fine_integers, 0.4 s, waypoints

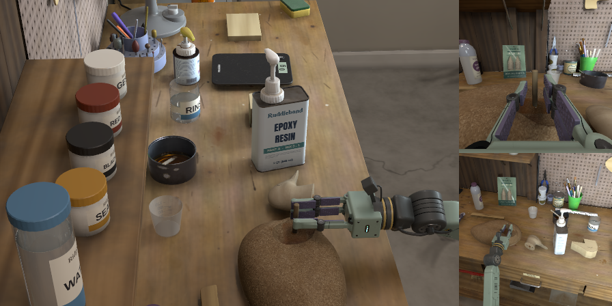R 761 -264 1005, 100 -2 0, -2 -100 0, 30. Base. Camera 971 848 1980, -5 -80 -59, -100 7 0
76109,-26382,100497,22096,-213,22092,3012,0,0,0

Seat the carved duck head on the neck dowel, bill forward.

74822,-26287,100984,22101,-211,22088,4002,6,2,0
